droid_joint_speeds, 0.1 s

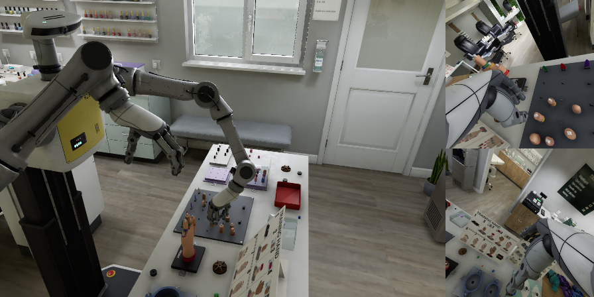R joints 69 75 -25 117 -100 102 -128, 515 -259 573, 0 0 -100, 100 0 0, 104, tips 9 -10 133, 25 112 135, 7 113 135, -11 113 131. L joints 82 30 -135 63 -6 55 39, 578 111 87, 1 -1 -100, 73 69 0, 24, tips 15 -30 134, 26 -71 135, 7 -70 135, -11 -43 72. Torso joints 886. Base. Camera 811 -812 951, -20 85 -49, 97 24 1

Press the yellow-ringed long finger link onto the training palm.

[-0.03, 0.00, 0.00, 0.03, -0.01, -0.02, 0.02, 0.00, 0.000, 0.000, 0.000, 0.000, 0.000, 0.000, 0.000, 0.000, 0.000, 0.000, 0.000, 0.000, -0.23, -0.13, 0.20, -0.51, -0.36, 0.44, -0.20, 0.77, 0.000, 0.000, 0.000, 0.000, 0.000, 0.000, 0.000, 0.000, 0.000, 0.000, 0.000, 0.000, 0.015, 0.000, 0.000, 0.00]
